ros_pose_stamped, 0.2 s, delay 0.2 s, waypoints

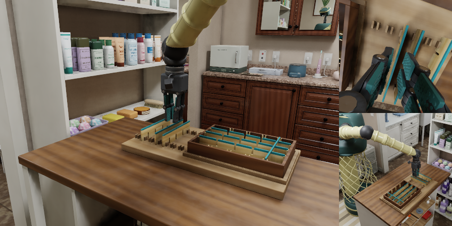R 873 -292 125, 0 0 -100, 41 91 0, 19. Base. Camera -4 -404 396, 95 14 -28, 15 -99 1
pose: {position: {x: 0.8734, y: -0.2921, z: 0.1245}, orientation: {x: 0.212, y: 0.977, z: 0.002, w: 0.001}}
gripper: {position: 0.0190}
base: {forward: 0.0000, left: 0.0000, turn_left: 0.000}

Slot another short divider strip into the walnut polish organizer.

pose: {position: {x: 0.8953, y: -0.2966, z: 0.0766}, orientation: {x: 0.210, y: 0.978, z: -0.005, w: 0.000}}
base: {forward: -0.0001, left: 0.0000, turn_left: -0.001}
